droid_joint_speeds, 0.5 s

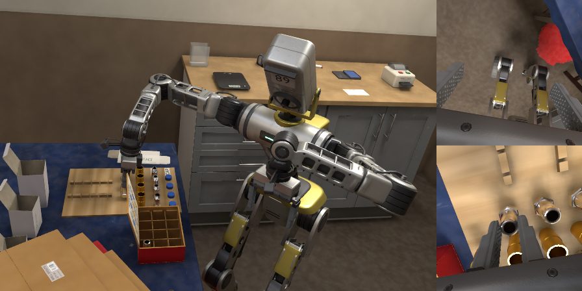R joints 109 85 -117 114 -98 80 -106, 372 -413 77, 9 -8 -99, -69 -73 0, 22. L joints 111 42 -85 110 -68 102 -109, 376 147 263, 0 0 -100, 0 -100 0, 110. Torso joints 364. Base. Camera 1248 521 995, -72 -47 -50, -59 80 11

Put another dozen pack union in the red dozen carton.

[0.31, -0.06, 0.16, 0.25, 0.25, 0.40, 0.26, 1.00, -0.01, 0.00, 0.00, 0.00, -0.01, -0.01, 0.00, 0.00, 0.003, 0.000, 0.000, 0.000]
